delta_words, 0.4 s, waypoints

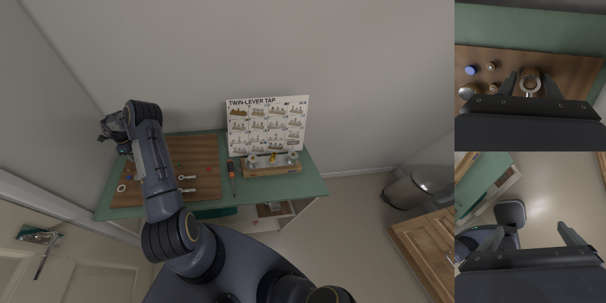R 470 296 99, 0 100 0, 90 0 -43, 110. L -498 690 517, -5 100 -1, -9 0 100, 54. Base. Head 25 52. Camera 1584, 0 78 62, 100 0 0

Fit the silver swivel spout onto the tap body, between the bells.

R right 0 tipaway 0 L right 0 tipaway 0 close 54 B500500500
